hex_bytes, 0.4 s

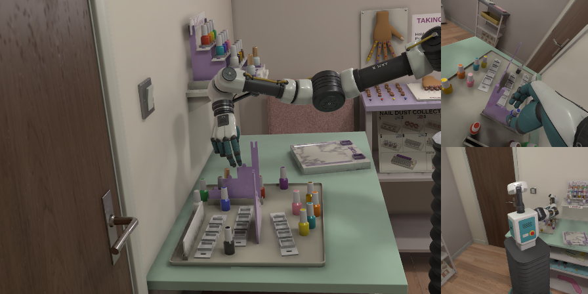R 3 547 1532, 17 98 -2, -16 0 -99, 22, tips 15 28 124, 24 65 125, 6 65 125, -10 40 66, -21 39 60. Base. Camera 691, -3 31 95, 100 8 0

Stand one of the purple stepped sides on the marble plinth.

87780F8C07E27FB817C57800800800800800800800800800800800800800800800800800800
